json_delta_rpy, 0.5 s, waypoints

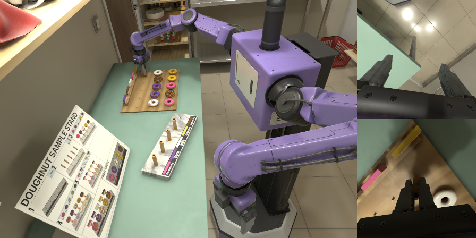R 514 -624 44, 0 0 -100, -71 -71 0, 15. L 334 440 171, 0 0 -100, -34 94 0, 94. Base. Camera 472 741 780, -7 -76 -65, -98 18 -10

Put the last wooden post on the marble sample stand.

{"right": {"position": {"x": -2.5, "y": 8.1, "z": 31.5}, "rotation": {"roll": 0.5, "pitch": -0.1, "yaw": 2.0}, "grip": 0.10}, "left": {"position": {"x": 0.1, "y": 0.1, "z": -0.1}}}
